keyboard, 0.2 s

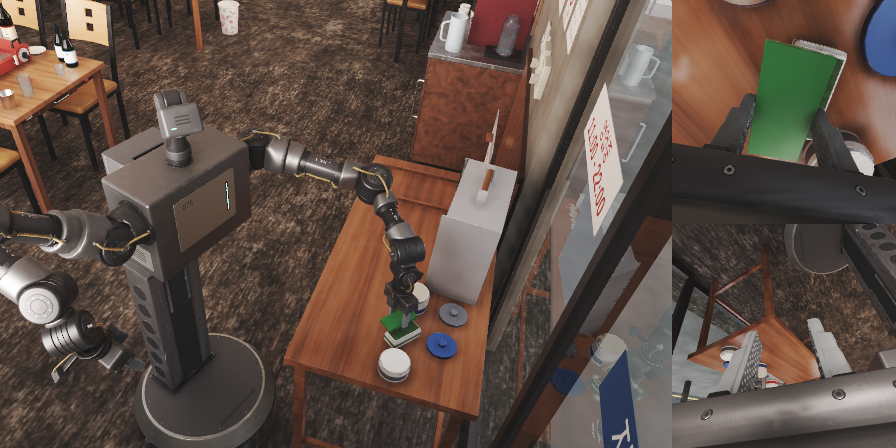R -380 1021 685, 25 90 36, -82 0 57, 46. L 291 1337 1088, 6 100 -3, 55 -6 -83, 53. Base. Camera 1411, 4 66 75, 100 -7 0

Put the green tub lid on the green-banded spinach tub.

L> d8 f12 s14 k1 l2 x10
